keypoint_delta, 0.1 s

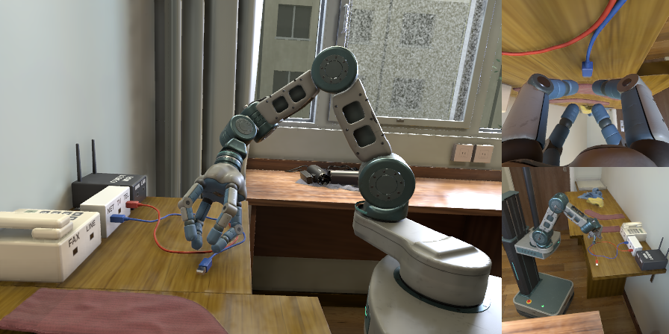R -71 261 545, -17 68 -72, 58 -52 -63, 36, tips 0 -27 157, 27 0 157, 0 28 157, -27 0 157. Base. Camera 321, 1 21 98, 100 -6 0

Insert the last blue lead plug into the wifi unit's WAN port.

R500516496505500500499505505t500500500i500500500m500500500r501500500 B500500500
